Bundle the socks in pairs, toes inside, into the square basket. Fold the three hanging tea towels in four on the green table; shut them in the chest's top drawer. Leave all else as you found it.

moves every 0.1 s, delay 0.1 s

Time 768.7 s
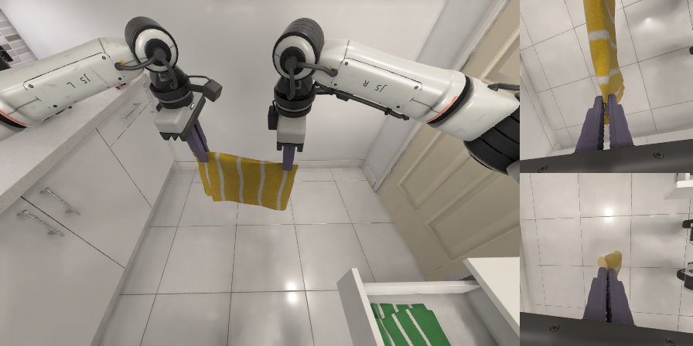C545 R519581343506598516484517403003e582531303 L464581352507598517485518403008e401531297 E500545

B500500489
B500500482
B500500475
R501500500 L501500500 B500500467
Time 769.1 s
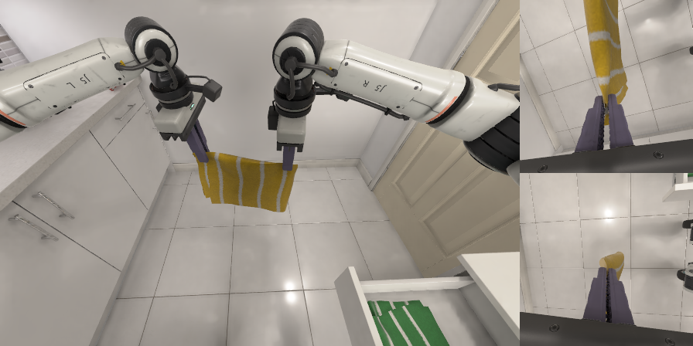C545 R519581343506598517484517403003e583531302 L464581352507598517485518403008e402531298 E500545

B500500461
L501500500 B500500454
B501500448
R501500499 L501500500500501500500 B501500443
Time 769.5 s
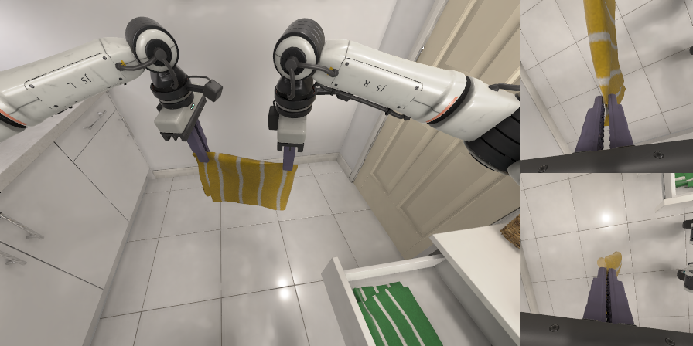C545 R519581343506598517484517403003e584531301 L465581352507598517485518403008e403531300 E500545

B500500438
R501500500500501500500 B499500433
B500500429
B500500426
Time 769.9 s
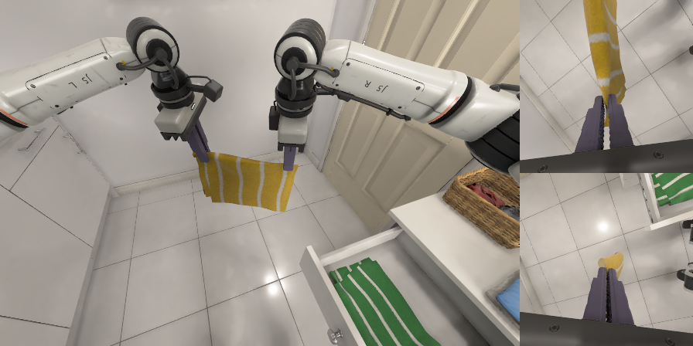C545 R519581343506598517484517403003e585531301 L465581352507598517484518403008e403531300 E500545

B500500423
B500500421
B500500419
B500500419
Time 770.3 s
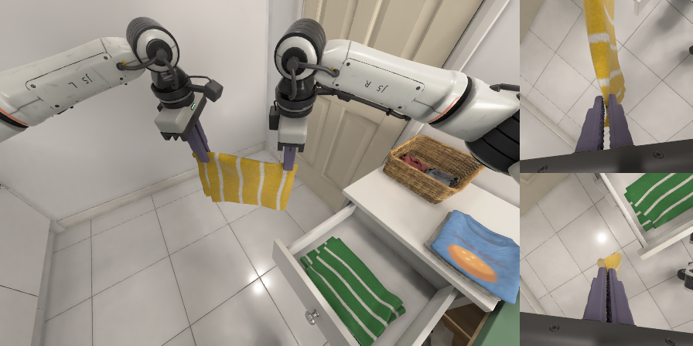C545 R519581343506598517484517403003e585531300 L465581352507598517484518403008e404531301 E500545

B500500419
B500500420
B500500421
B500500423
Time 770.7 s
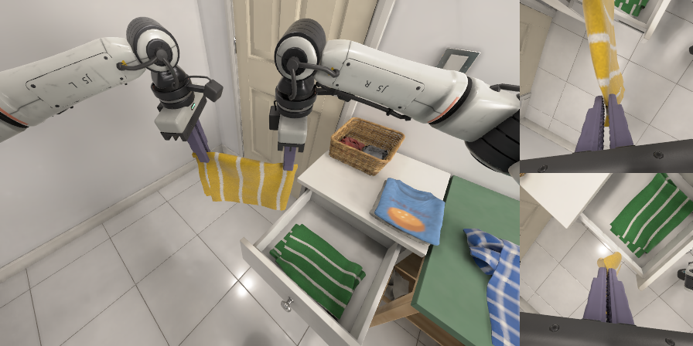C545 R519581343506598517484517403003e585531300 L465581352507598517484518403008e404531300 E500545

B500500425
B500500429
B500500433
B500500437
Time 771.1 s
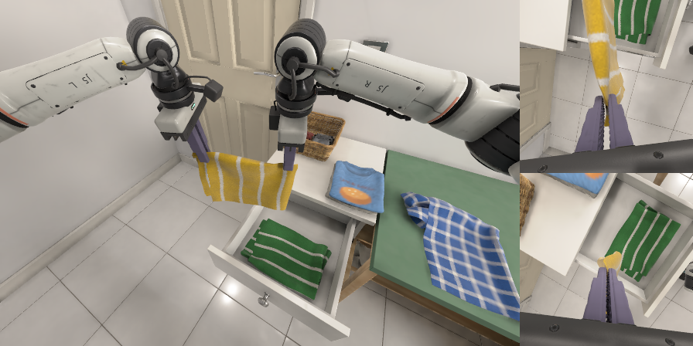C545 R519581343506598517484517403003e585531301 L465581352507598517484518403008e403531300 E500545

B500500442
B500500448
B500500455
R499500500 B500500461
